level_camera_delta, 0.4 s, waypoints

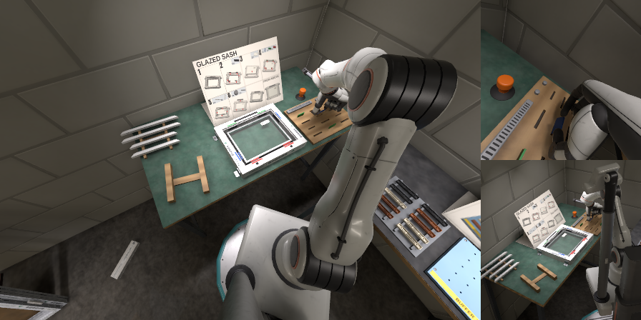R 414 654 648, -1 100 1, 87 0 49, 19, tips 24 38 155, 24 92 157, 9 64 89, -14 61 79, -31 60 72. Base. Camera 698, 0 87 48, 100 0 0

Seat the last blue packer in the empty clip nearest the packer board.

R507516496500502500485t501505498i501495498m500499500r500500500l501500500 B500500500
